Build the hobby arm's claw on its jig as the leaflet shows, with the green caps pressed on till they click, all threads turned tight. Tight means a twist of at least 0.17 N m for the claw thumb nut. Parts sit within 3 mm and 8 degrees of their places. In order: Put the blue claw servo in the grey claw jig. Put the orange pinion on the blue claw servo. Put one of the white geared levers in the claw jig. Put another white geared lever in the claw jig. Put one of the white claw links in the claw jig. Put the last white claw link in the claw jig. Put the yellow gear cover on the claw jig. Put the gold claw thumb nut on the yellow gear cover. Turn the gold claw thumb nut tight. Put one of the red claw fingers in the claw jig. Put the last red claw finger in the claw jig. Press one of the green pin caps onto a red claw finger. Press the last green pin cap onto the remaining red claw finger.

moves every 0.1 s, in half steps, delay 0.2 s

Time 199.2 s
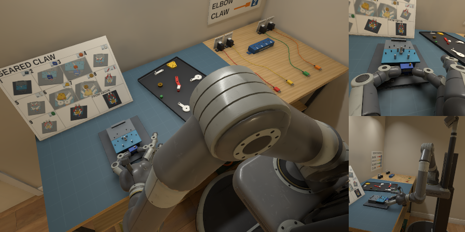C553 R453662328471534590594491533024t500474658i530594677m500522661r470598675e516552287

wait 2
Rt500504498m500492496
R500500500t500500499m500499500
Rt500498500m500502500
Rt500497500m500503500
Rt500495501m500505500
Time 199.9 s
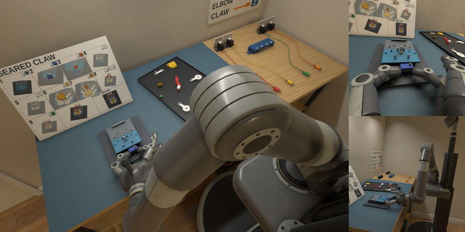C553 R453662328471534590594491534025t500474658i530594677m500522661r470598675e516552287

Rt500494501i500509496m500506500r500507496
Rt500494501i500517491m500504500r500515491
Ri500517490m500502499r500515490
Rt500499499i500515490r500514490
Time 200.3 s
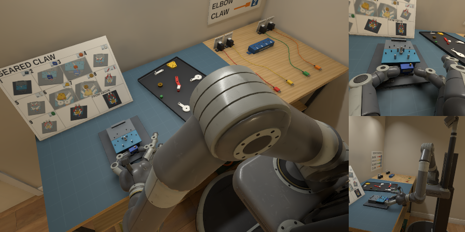C553 R453662327471534590594491533034t500470658i530598675m500528661r470601674e516552287

Rt500501499i500514490r500512490
Ri500512490r500511491
Ri500509493
hold
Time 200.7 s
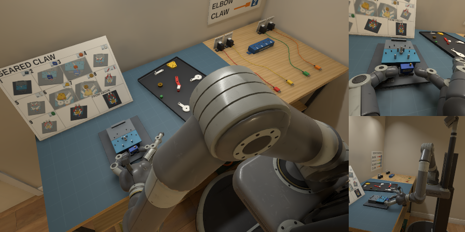C553 R453662327471534590594491533037t500468658i530618662m500529660r470618662e516552287

Ri500505496r500502499
hold
R500498500i500502498
R502484501
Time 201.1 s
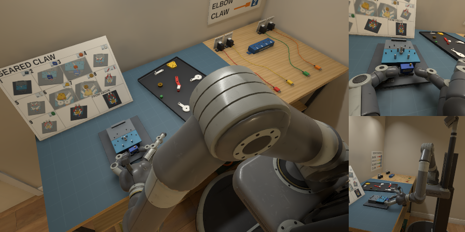C553 R453662328471534590594491533036t500469657i530624658m500529660r470625657e516552287

R503464503497502503500
R509436505494504510500
R515416510489508519500
R527414521480518536500
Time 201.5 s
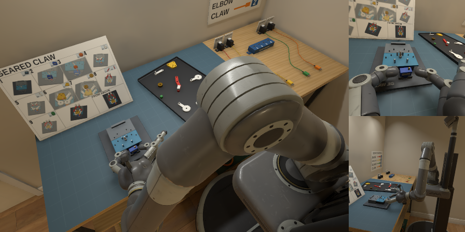C553 R454656328471535589594493533036t500469657i530625657m500529660r470625657e519549287

R539424531471526552500t500504500m500496500
R546448539465534562500t500505500m500495500
R550472540463538565500
R551488541463542565500t500504500m500495500
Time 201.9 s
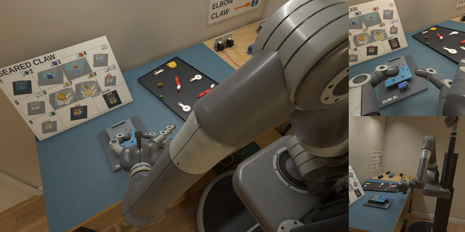C553 R460639333472542587594529516034t500470658i530625657m500527660r470624657e535535295

R553494540461546567500
R553496543454546566500t500502500
R551498541450544562500t500499500
R542496534453538552500t500502499i500497503m500495498r500498501
